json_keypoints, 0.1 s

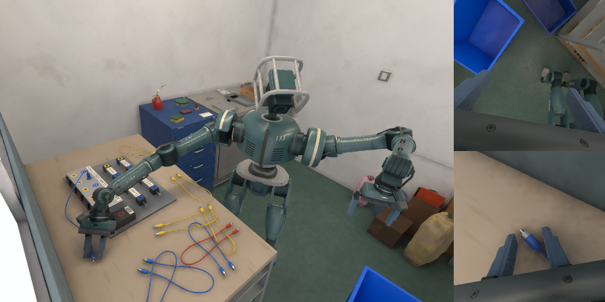R 708 -476 16, 63 17 -76, 26 -96 0, 37. L 380 413 242, 0 0 -100, 0 -100 0, 110. Base. Camera 1092 78 817, -83 -22 -52, -30 95 8
{"right": {"points": [632.2, -496.0, 106.5, 700.3, -448.1, 15.5, 715.3, -503.1, 15.7]}, "left": {"points": [380.0, 412.6, 362.5, 380.3, 347.6, 242.5, 380.1, 477.6, 242.5]}, "base": [0.0, 0.0, 0.000]}

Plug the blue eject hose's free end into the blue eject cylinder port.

{"right": {"points": [632.6, -495.6, 99.9, 700.4, -448.1, 8.5, 715.3, -503.0, 8.8]}, "left": {"points": [380.6, 412.2, 362.3, 380.8, 347.2, 242.3, 380.6, 477.2, 242.4]}, "base": [-0.2, -0.1, 0.000]}
